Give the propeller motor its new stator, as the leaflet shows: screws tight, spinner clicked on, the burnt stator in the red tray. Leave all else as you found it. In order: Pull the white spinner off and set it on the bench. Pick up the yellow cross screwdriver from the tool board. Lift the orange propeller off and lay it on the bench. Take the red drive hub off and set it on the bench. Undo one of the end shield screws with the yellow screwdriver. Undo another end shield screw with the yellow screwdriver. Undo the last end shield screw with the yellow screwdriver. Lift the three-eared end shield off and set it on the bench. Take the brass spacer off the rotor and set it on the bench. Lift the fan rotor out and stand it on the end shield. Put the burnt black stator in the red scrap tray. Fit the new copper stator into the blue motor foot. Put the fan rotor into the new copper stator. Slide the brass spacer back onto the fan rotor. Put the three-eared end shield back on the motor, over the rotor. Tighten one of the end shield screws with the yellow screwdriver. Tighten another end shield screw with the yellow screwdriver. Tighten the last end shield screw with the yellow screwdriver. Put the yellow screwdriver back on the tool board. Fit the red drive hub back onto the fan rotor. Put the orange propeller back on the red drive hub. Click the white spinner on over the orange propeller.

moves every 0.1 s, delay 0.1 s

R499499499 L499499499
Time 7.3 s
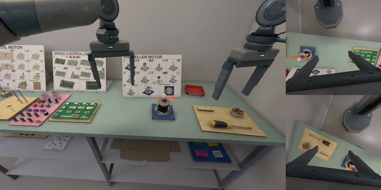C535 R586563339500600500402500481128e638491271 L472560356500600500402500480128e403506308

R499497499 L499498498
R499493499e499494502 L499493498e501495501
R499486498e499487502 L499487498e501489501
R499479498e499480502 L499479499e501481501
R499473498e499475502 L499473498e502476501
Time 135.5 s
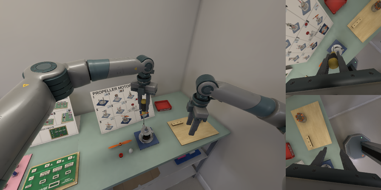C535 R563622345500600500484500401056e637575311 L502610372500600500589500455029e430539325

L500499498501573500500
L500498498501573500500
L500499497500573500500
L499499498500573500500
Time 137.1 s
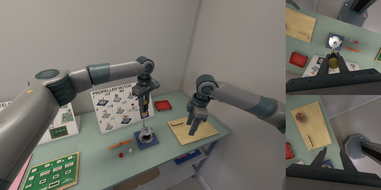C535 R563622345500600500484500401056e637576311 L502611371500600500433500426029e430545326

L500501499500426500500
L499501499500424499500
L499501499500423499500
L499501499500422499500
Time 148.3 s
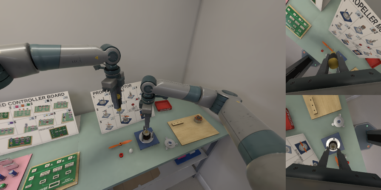C535 R507631361500600500484500401032e589576343 L468597365500600500528500596029e400524314

R498507499
hold
hold
hold
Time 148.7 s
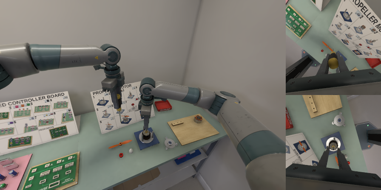C535 R506633362500600500484500401032e588577343 L468597365500600500528500596029e400524314

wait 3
R500512499
R500524499
R500535499
R500536499
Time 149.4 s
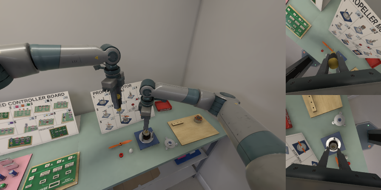C535 R506636362500600500484500401032e588579343 L468597365500600500528500596029e400524314

R500530499
R500522499
hold
hold
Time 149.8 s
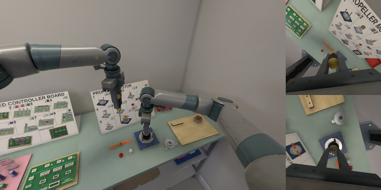C535 R506647362500600500484500401032e589585341 L468597365500600500528500596029e400524314

R499501499
R500500499500500500468
hold
hold
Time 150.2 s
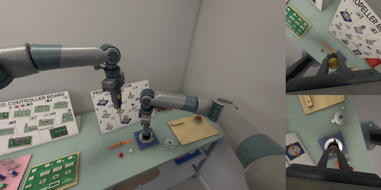C535 R506648362500600500484500401027e589586341 L468597365500600500528500596029e400524314

hold
R499497499
R499485499
R499471499
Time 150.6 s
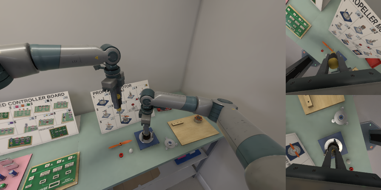C535 R506648362500600500484500401014e589586341 L468597365500600500528500596029e400524314

R500460499e497477507
R502457500
R513461507
R527469517
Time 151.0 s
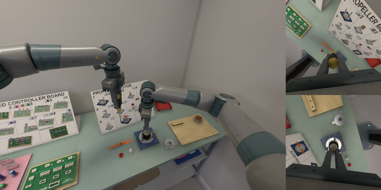C535 R507636362500600500484500401014e589580342 L468597365500600500528500596029e400524314

R541479526
R550490532
R554500535
R553510535
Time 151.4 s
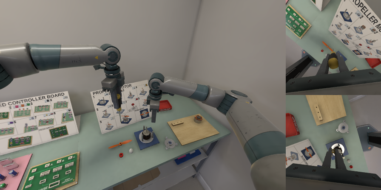C535 R519630370500600499484499401014e597574341 L468597365500600500528500596029e399524314

R545526529
R534542522
R521556513
R511562506e501526493
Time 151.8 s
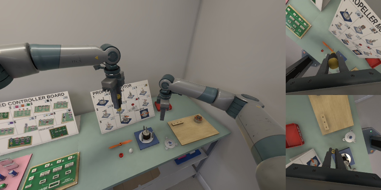C535 R533639380500600499484499401014e605576336 L468597365500600500528500596029e399524314

R504562501
R501557499
R500545499
R500531499
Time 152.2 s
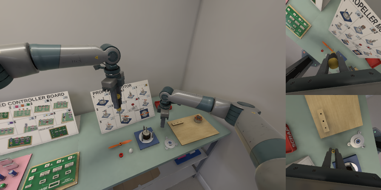C535 R535659381500600499484499401014e606585334 L468597365500600500528500596029e399524313

R499517498
hold
hold
hold
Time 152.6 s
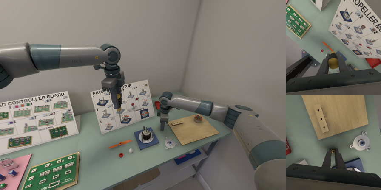C535 R535665381500600500484500401014e605589333 L468597365500600500528500596029e399524314

hold
hold
R499500499500500500518
hold
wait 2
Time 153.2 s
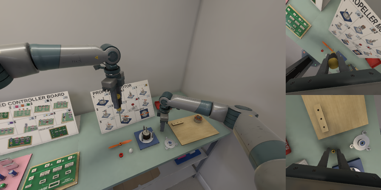C535 R535665381500600500484500401032e605589333 L468597365500600500528500596029e399524314

R500488499
R500469499
R499449499
R499437499
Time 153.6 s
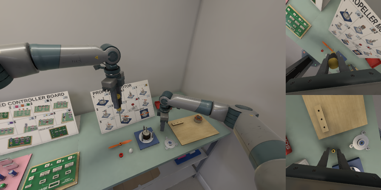C535 R535662381500600500484500401032e606588333 L468597365500600500528500596029e399524313

R496432496e500468509
R490432492
R479440484
R465453475
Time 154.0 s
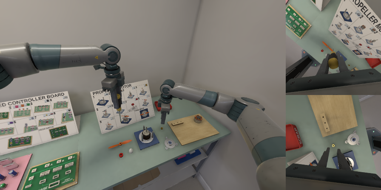C535 R534642380500600500484500401032e607578335 L468597365500600500528500596029e399524314

R454468468
R446481463
R447490463
R453496467
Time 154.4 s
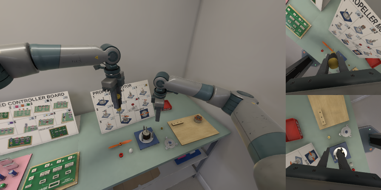C535 R522630372500600500484500401032e599574340 L468597365500600500528500596029e399524314

R464500474
R474502481
R484506488
R491509493
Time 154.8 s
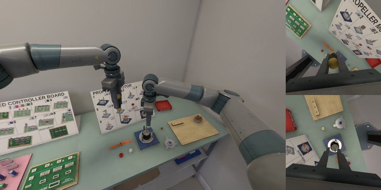C535 R509629363500600500484500401032e590575343 L468597365500600500528500596029e400524314

R496510496
hold
hold
hold
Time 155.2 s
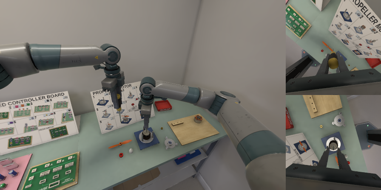C535 R506632362500600500484500401032e588577343 L468597365500600500528500596029e400524314

hold
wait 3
R499517499e498506499
R499532499
R500536498
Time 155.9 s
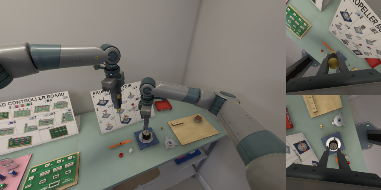C535 R506634362500600500484500401032e588578343 L468597365500600500528500596029e400524314

R500527498
hold
R500506499
hold
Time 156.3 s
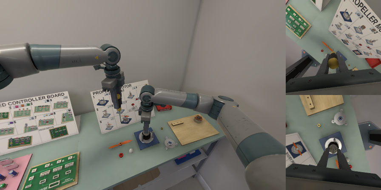C535 R506644361500600500484500401032e588583342 L468597365500600500528500596029e400524313

R499500499500501500468
hold
hold
hold
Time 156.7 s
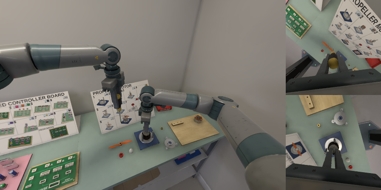C535 R506644362500600500484500401007e588583342 L468597365500600500528500596029e400524314

R500496499
R500484499
R500469499
R500458499
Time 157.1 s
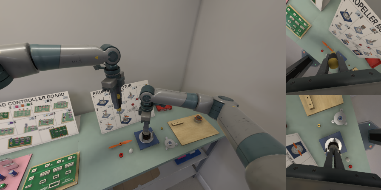C535 R506642362500600500483500401007e588582342 L468597365500600500528500596029e400524313

R501453498
R508454496e506471504
R518457494e516464501
R536469489e534469493
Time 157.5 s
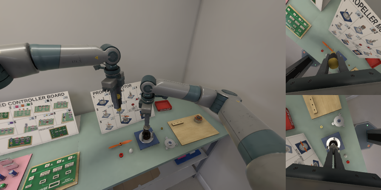C535 R508628361500600500484500401007e589575343 L468597365500600500528500596029e400524314

R553482485e551480483
R564492482
R569499481
R567508481
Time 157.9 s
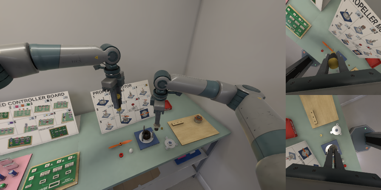C535 R524622357500600500484500401007e603567339 L468597365500600500528500596029e399524314

R561519483
R544537487
R526550491
R511548495
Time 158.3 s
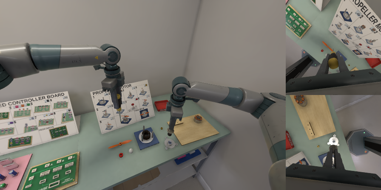C535 R542630353500600500483500401007e621569328 L468597365500600500528500596029e399524314

R504535498
R501519499
hold
hold
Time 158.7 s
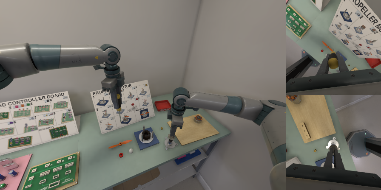C535 R544641352500600499483499401007e624575324 L468597365500600500528500596029e399524313

hold
hold
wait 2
R498502498501499500500
R498506498
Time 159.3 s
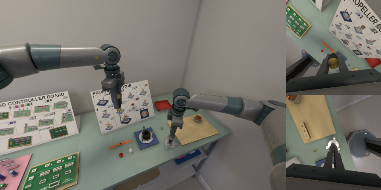C535 R544642352500600500484500401007e624576324 L468597365500600500528500596029e399524314

R498509498
R499509499
R499509499
R499509499
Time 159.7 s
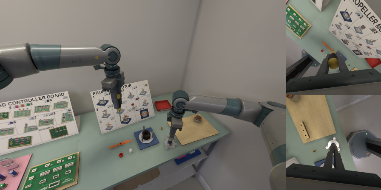C535 R543645352500600500484500401007e624577324 L468597365500600500528500596029e399524314

hold
hold
R500501499
hold
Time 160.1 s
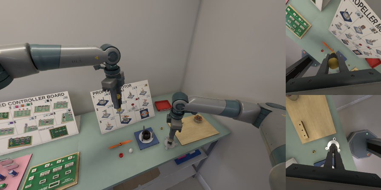C535 R543647352500600500484500401007e624578324 L468597365500600500528500596029e399524314

R500499499
hold
R499499499500500500523
hold
hold
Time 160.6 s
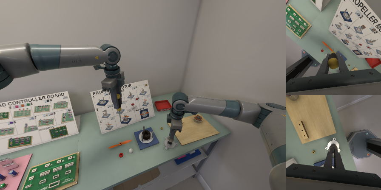C535 R543647352500600500484500401019e624578324 L468597365500600500528500596029e399524314

hold
R499490498
R499474498
R496460500501500502500e499480505
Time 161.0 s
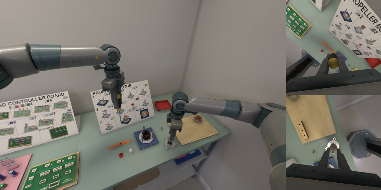C535 R543646352500600500484500401030e624578324 L468597365500600500528500596029e399524314

R490455501501500505500
R478462504502500510500
R463475507502500516500
R450487511502500520500
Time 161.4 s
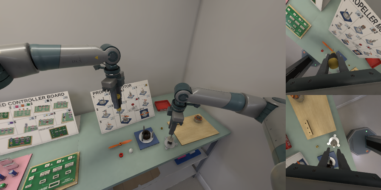C535 R540633353493600502484501401030e624572325 L468597365500600500528500596029e399524314

R442493513503500522500
R439496514503500523500
R438498514504500523500
R441505513504500522540
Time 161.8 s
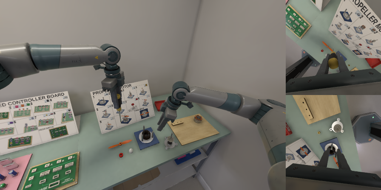C535 R522631357470595504484500401030e622576326 L468597365500600500528500596029e399524314

R449517511503500519540
R463524508503500514533
R479524504
R490517501
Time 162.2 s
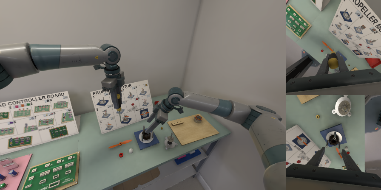C535 R507636361453588507485500401071e618584326 L468597365500600500528500596029e399524314

hold
hold
hold
hold
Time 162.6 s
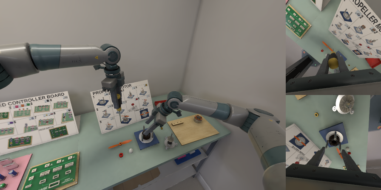C535 R505640362451587508484500401071e617587326 L468597365500600500528500596029e399524314

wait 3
R500513499e499504499
R500528499e499510497
R501540499
R500542499
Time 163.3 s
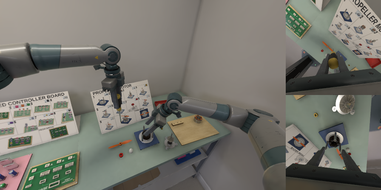C535 R505643362451587508484500401071e618589325 L468597365500600500528500596029e399524314

R500534499500501500500
R500524498
R500513498
R500506498500500500500
